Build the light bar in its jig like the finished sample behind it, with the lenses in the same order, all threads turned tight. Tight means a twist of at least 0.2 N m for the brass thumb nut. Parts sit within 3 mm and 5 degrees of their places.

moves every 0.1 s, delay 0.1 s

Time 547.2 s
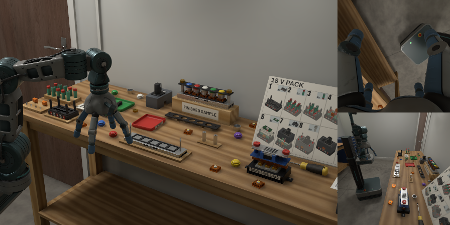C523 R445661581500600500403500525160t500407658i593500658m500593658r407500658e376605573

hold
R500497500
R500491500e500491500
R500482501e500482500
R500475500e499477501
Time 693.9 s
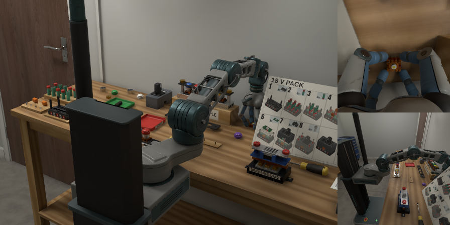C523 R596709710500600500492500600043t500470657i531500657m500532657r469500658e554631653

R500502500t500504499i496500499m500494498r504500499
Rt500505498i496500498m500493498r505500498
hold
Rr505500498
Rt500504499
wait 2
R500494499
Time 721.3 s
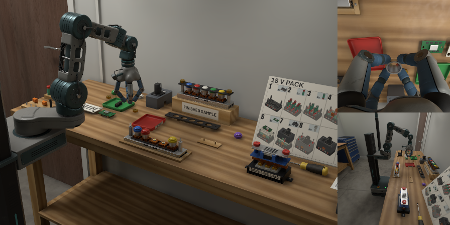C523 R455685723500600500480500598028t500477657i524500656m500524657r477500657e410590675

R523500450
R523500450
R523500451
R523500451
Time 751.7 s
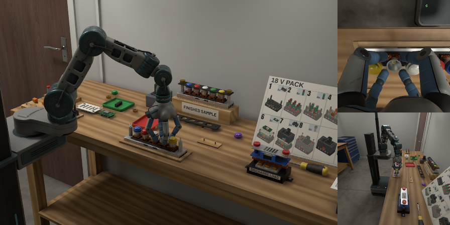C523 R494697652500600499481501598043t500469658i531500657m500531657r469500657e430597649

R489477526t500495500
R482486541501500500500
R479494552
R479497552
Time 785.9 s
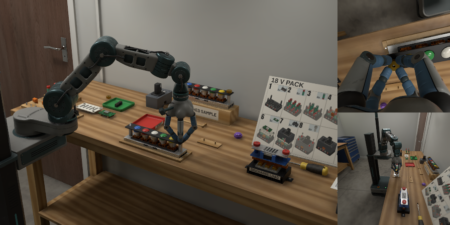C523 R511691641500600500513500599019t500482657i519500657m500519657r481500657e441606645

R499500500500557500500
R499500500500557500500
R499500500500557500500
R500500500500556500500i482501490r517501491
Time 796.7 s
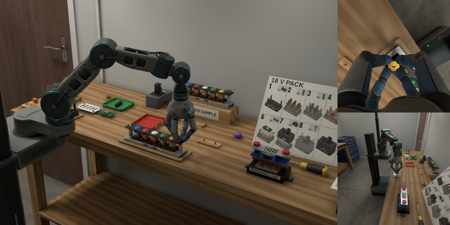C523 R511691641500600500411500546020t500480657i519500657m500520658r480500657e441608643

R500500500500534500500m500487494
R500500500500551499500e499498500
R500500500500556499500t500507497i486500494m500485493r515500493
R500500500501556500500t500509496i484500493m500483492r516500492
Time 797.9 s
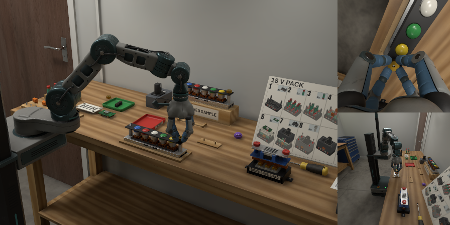C523 R511691641500600500584500554020t500481656i519500657m500519657r481500657e442605648

R500500499500556500500
R500500499500556500500
R500500500500557500500
R500500500500557500500
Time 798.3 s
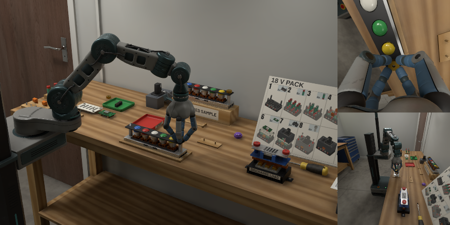C523 R511691641500600500597500474019t500481656i519500657m500519657r481500657e442605650

R500500500500556500500
R500500500500556500500
R500500499500557499500
R500500499500557499500
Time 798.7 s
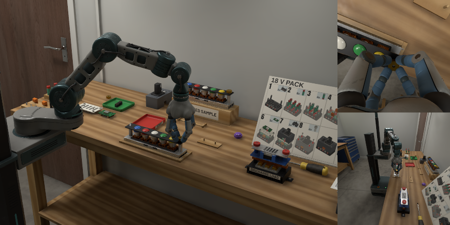C523 R511691641500600500546500411020t500481656i519500657m500519657r481500657e443605653

R500500499500556500500
R500500499500556500500
R500500500500557500500
R500500500500557500500t500505498i491500496m500491496r509500496
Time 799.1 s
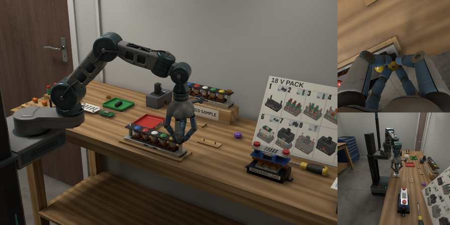C523 R511691641500600500465500406019t500481656i519500657m500519657r481500657e443605655

R500500500500556500500t500499500i501500500m500499500r501500500e500501502
R500499500500531500500t500498500i502500500m500502500r498500500
R500499499500487500500t500497500i503500500m500503500r497500500
R500499500500455500500
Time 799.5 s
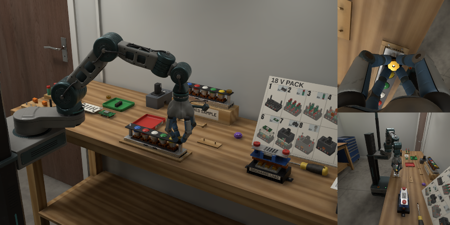C523 R511691641500600500413500451023t500479657i521500657m500521658r479500658e444606656

R500498500500445500500
R500498500500444500500i502500500m500503500r498500500
R500499500500443500500t500499500
R500499501500443500500
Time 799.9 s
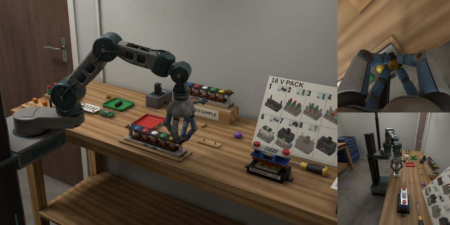C523 R511691641500600500467500406027t500477657i523500657m500523658r477500657e443605655

R499499500500443500500t500499501i501500500
R499499500500443500500t500499501
R500500500500444500500
R501500500500444500500t500499500i501500500
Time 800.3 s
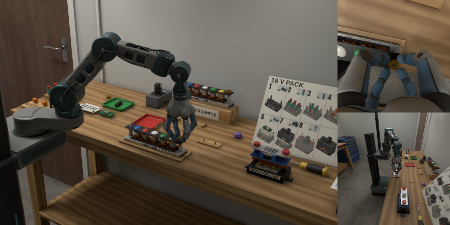C523 R511690641500600500558500418030t500476657i524500657m500525658r476500658e442604652

R500500500500443500500e499501490
R500500500500443500500
R500500499500444500500
R500500501500444500500
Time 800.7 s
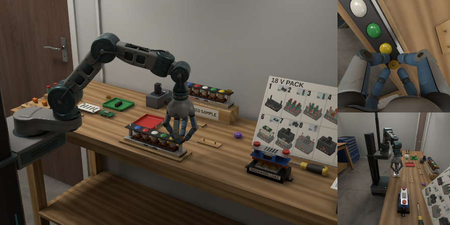C523 R511690640501600500599499488031t500475657i525500657m500525658r476500658e442605649

R500500501500444500500
R500500500500444500500
R500500500499443500500
R500500500499443500500
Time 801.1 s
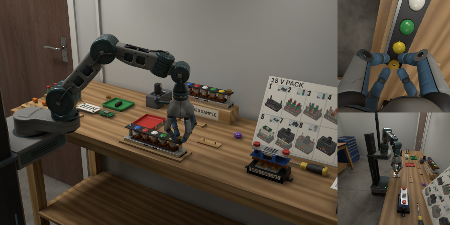C523 R511691641501600500582499557031t500475657i525500657m500525658r476500658e442605647

R499499500500444500500
R499500500500444500500
R500500500499444500500e499504493
R500500501499443500500
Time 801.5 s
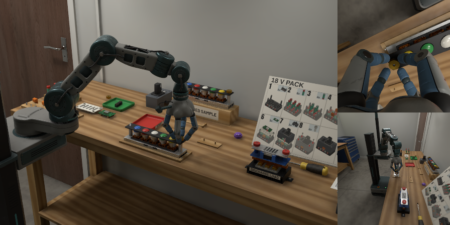C523 R511690641500600500513500599031t500475657i525500657m500525658r476500658e441606645

R500501499500443500500
R500502500500444500500t500505500i496500500m500494500r505500500
R500502501500444500500
R500501500500456500500i496500500r505500500
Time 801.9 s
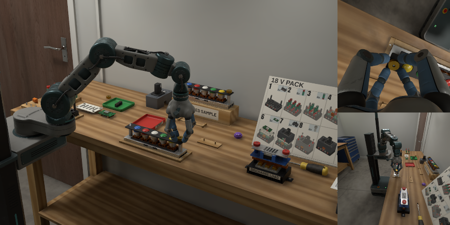C523 R511691641500600500435500576030t500476657i525500657m500524658r476500658e441607643

R500500500500478500500t500505500i496500500m500494500r505500500
Rt500501500i498500500m500499499r501500500
Rt500504498i494500497m500492496r507500496
Rt500508495i487500493m500485492r514500492
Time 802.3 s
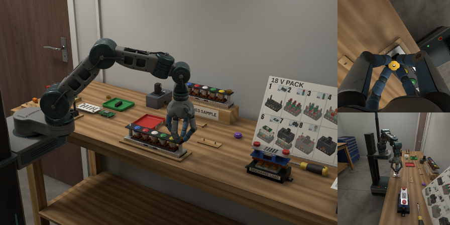C523 R511691641500600500410500544022t500480658i521500658m500521659r480500658e441608643

R500500500500513500500t500510495i485500492m500482491r517500491
R500500500500535500500t500507496i489500495m500486493r513500494
R500499500500550500500t500507497
R500499500500555500500t500508496i488500494m500485492r514500493
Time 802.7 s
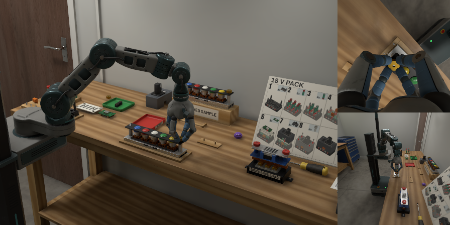C523 R511691641500600500430500571020t500481657i520500656m500519657r481500657e441607644

R500500500500557500500t500509496i486500493m500483492r516500492e500499502
R500500500500557500500t500510495i484500492m500481491r517500491
R500500500500557500500m500482491
R500500500500557500500
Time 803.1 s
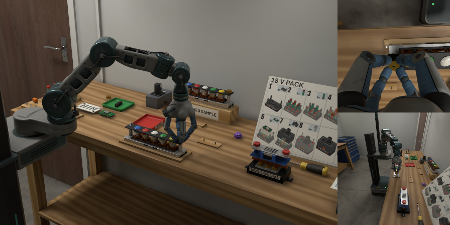C523 R511691641500600500506500600019t500481656i520500656m500519657r481500657e442606645

R500500500500556500500
R500500500500556500500
R500500500500557500500
R500500500500557500500
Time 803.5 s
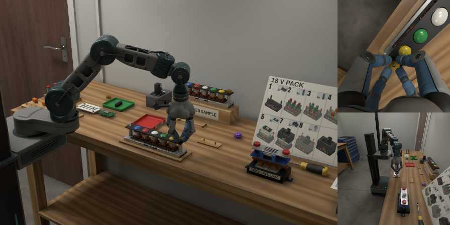C523 R511691641500600500571500571019t500481656i520500656m500519657r481500657e442605647

R500500500500556500500
R500500500500556500500e501500502
R500500500500557500500
R500500500500557500500
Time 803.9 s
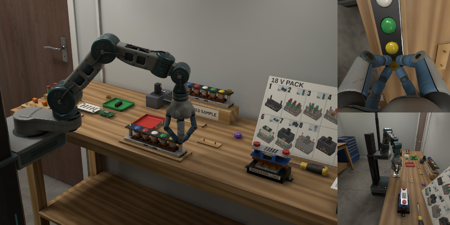C523 R511692641500600500599500485019t500481656i520500656m500519657r481500657e442605650

R500500500500557500500
R500500500500556500500
R501500500500556500500
R501500500500556499500
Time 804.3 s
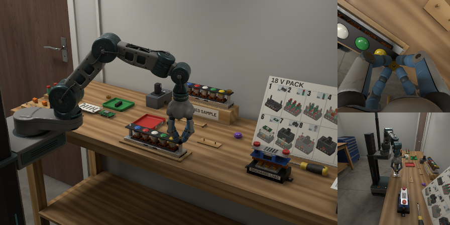C523 R511692641500600500563500423019t500481656i520500656m500519657r481500657e443605652

R500500500500557499500
R500499500500557500500
R501500499500556500500
R500500499500556500500
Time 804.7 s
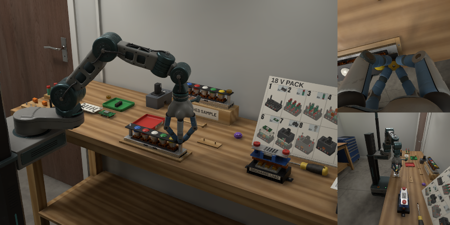C523 R511692641500600500485500401019t500481656i519500656m500519657r481500657e443605655

R500499499500557499500t500505498i492500496m500491496r509500496e500500502
R500500499500557500500t500501500i501500500m500501500r501500500
R500499499500532500500t500498500i502500500m500502500r498500500
R500499500500488500500t500497500i504500500m500504500r497500500
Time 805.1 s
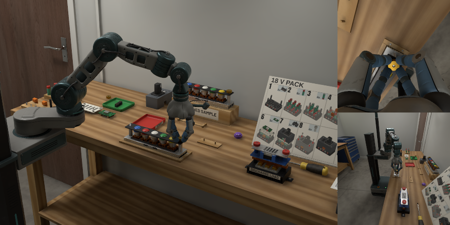C523 R511691641500600500413500450021t500480657i520500657m500520658r480500657e444606657

R500498500500455500500
R500498500500444500500
R500498500500443500500i499500500r500500499
R500499500500443500500t500499500i500500501m500502500r499500500
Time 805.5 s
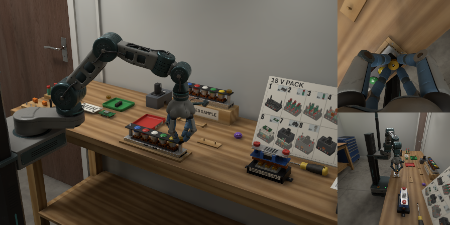C523 R511691641500600500458500409027t500477657i523500657m500523658r477500657e443605655

R499499500500443500500i501500501r498500500
R499499500500444500500t500498500
R500500500500444500500
R500500500500443500500i501500500r499500500e499500491
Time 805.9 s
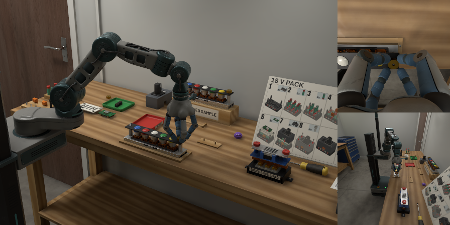C523 R511690641500600500529500404029t500476657i524500657m500525658r476500657e443605653

R500500500500443500500
R500500500500444500500t500500501
R500500501500444500500
R500500501500444500500
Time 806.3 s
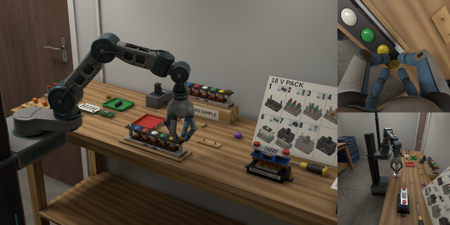C523 R511691641500600500591500458031t500475657i524500657m500525658r475500657e442605650

R500499499500444500500
R500500500500443500500
R500500501499443500500
R500500500499444500500
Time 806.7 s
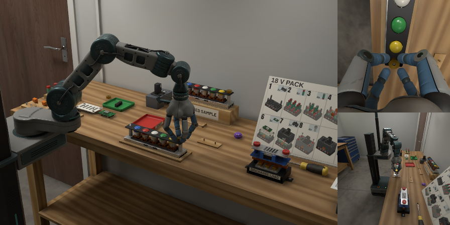C523 R511690641500600500592500539031t500475658i525500657m500525658r475500657e442605648

R500500500500444500500e499503492
R500500500500443500500
R500500499500443500500
R500500501500444500500
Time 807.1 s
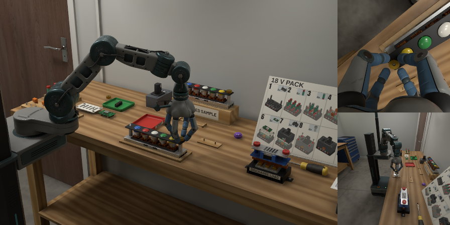C523 R511691641500600500533500594031t500475658i525500657m500525658r475500657e441606645

R500501500500444500500
R500501500499443500500
R500501500499444500500t500506500i495500500m500495500r505500500
R500501501500444500500
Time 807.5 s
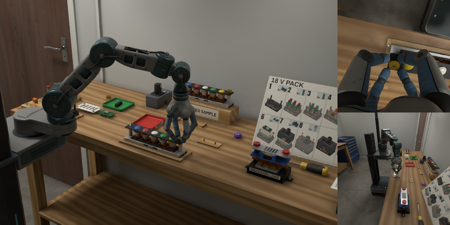C523 R511691641500600500452500588031t500475658i525500657m500525658r475500657e441607644

R499501500500456500500t500506500m500495500
R499501500500478500500t500501500i495500500m500494500r505500500e498502495
R500500500500494500500t500500499i495500500m500500499r500500499
Rt500504498i497500498m500496498r503500498
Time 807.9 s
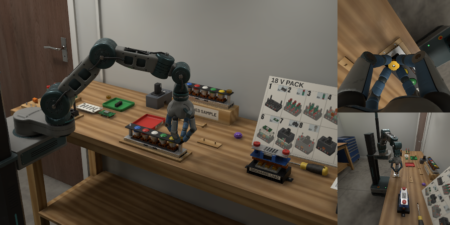C523 R511691641500600500410500545022t500480658i520500658m500520658r479500658e441608642

Rt500510496i491500495m500490495r510500495
R500500500500513500500t500513495i485500492m500483492r517500492
R500500500500535500500t500512494i484500491m500482491r517500492
R500500500500551500500
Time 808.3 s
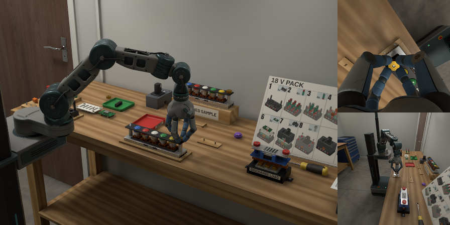C523 R511691641500600500417500556019t500482657i519500657m500520657r480500657e441608643

R500500500500556500500t500513493i482500490m500480489r518500490
R500500501500556500500t500514493i480500489m500478488r521500489
R500500501500556500500t500516492i478500488m500476487r523500488
R500500500500557500500
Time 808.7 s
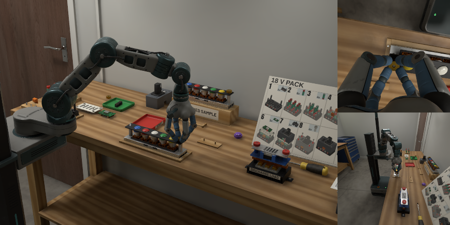C523 R511692641500600500484500599018t500482657i518500657m500519657r481500657e442606645

R500500500500557500500
R500500500500557500500e500499503
R501500500500556500500
R501500500500556500500
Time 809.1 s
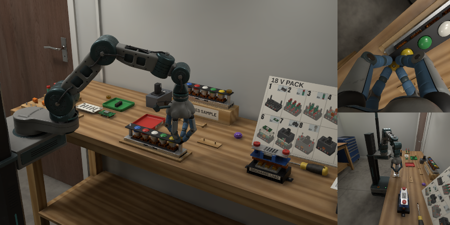C523 R511692641500600500563500578018t500482657i518500657m500519657r481500657e442606647

R501500500500557500500
R501500500500557500500
R501500500500556500500
R501500499500556500500
